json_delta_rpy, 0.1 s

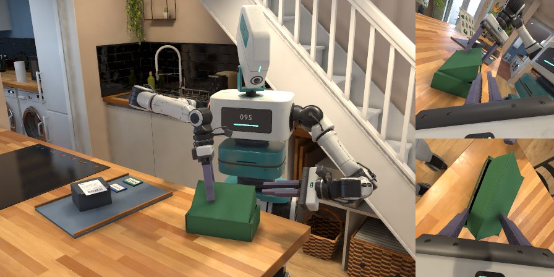R 470 -34 1035, 18 19 -97, 93 27 23, 85. L 434 146 1061, -13 -97 -19, -78 -2 63, 15. Base. Camera 1602 373 1608, -90 -33 -30, -34 94 -2

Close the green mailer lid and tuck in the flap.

{"right": {"position": {"x": 0.8, "y": 0.3, "z": -2.1}, "rotation": {"roll": -0.2, "pitch": 0.4, "yaw": 0.2}, "grip": 0.59}}
